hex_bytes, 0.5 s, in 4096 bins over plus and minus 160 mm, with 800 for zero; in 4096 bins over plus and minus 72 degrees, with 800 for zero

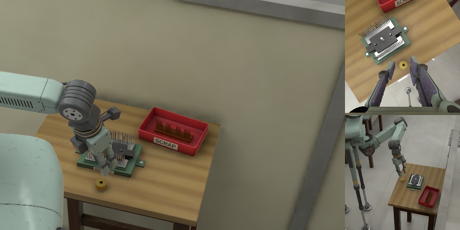R -104 971 959, 18 95 24, 70 5 -71, 37. Base. Camera 1065, 5 65 76, 100 -7 0

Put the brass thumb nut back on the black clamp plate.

6B482B86A80485D6D6B1E800800800
